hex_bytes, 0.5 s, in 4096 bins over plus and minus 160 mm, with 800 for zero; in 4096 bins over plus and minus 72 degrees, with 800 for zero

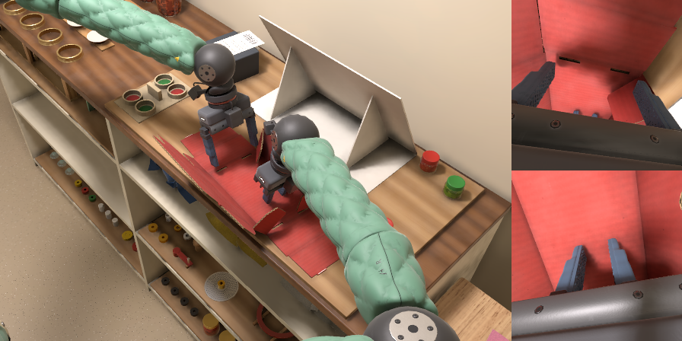R 51 910 800, -14 97 20, 80 0 60, 30. L -39 889 911, 19 95 -24, 79 0 61, 100. Base. Camera 939, 1 72 69, 100 -1 0

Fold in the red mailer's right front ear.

8057FF801803803801BA9A327BD71980080080016F7FF800801
